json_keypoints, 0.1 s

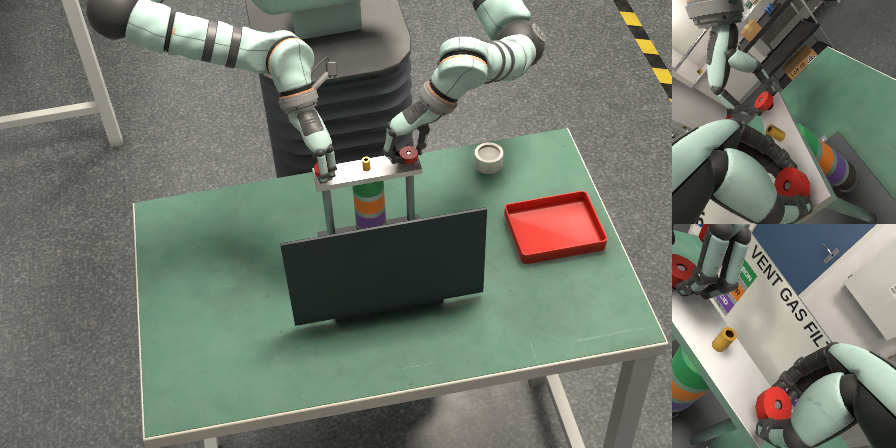R 479 -81 223, -1 0 -100, 98 20 -1, 24, tips 13 21 104, 18 58 106, 3 56 105. L 477 69 222, 0 1 -100, -13 99 1, 23, tips 12 -20 104, 18 -55 105, 4 -57 105. Base. Camera 1727 -168 1479, -66 5 -75, 17 98 -8
{"right": {"points": [479.4, -80.6, 342.6, 457.4, -85.5, 222.7, 500.1, -76.9, 222.5], "thumb": [12.8, 21.1, 104.1], "index": [18.1, 58.4, 105.6], "middle": [3.1, 56.2, 105.1]}, "left": {"points": [476.7, 67.4, 342.5, 473.9, 89.8, 222.7, 479.6, 47.3, 222.3], "thumb": [12.3, -20.4, 104.4], "index": [17.6, -55.1, 105.1], "middle": [3.8, -56.7, 105.2]}, "base": [0.0, 0.0, 0.000]}

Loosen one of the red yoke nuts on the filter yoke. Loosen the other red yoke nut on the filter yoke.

{"right": {"points": [477.7, -80.6, 343.1, 466.2, -90.3, 223.2, 488.3, -72.2, 223.0], "thumb": [13.8, 33.1, 101.1], "index": [17.1, 47.4, 102.5], "middle": [3.4, 52.8, 103.9]}, "left": {"points": [477.8, 67.5, 344.0, 470.0, 79.1, 224.0, 485.9, 56.6, 224.0], "thumb": [14.3, -40.4, 98.4], "index": [17.6, -43.1, 101.1], "middle": [3.7, -48.0, 102.3]}}
